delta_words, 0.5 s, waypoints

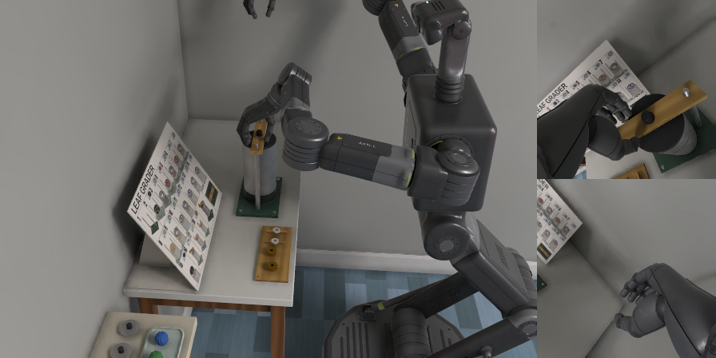R -24 648 1777, 0 100 0, -98 0 -22, 27, tips 15 26 124, 21 68 126, 4 68 125, -12 68 121, -28 70 109. L -34 884 1424, 0 100 1, 100 0 -10, 35, tips 15 -22 125, 21 -72 126, 4 -72 125, -13 -71 121, -28 -68 110. Base. Camera 1132, 0 59 81, 100 0 0

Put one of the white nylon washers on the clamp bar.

R right 0 tipaway 0 open 1i500501500m500500500r500500500l500500500 L right 1 up 36 away 1 tipaway 1 open 10t500506500i500495500m500495500r500494500l501489499 B500500500
